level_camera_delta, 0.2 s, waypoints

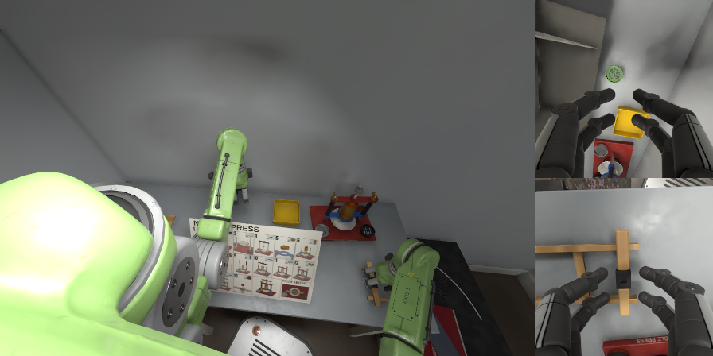R 388 796 184, 0 100 0, -99 0 10, 38, tips 18 -27 147, 18 27 147, -18 27 147, -18 -27 146. L -97 626 437, 0 100 0, -12 0 99, 21, tips 19 18 147, 18 -19 147, -18 -19 147, -18 19 147. Base. Head 28 50. Camera 855, 0 77 64, 100 0 0

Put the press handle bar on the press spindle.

R500521499500502500492t500505500i500495500m500495500r500505500 L500500500500501500500i500499500m500498500r500500500 B500500500 E499500
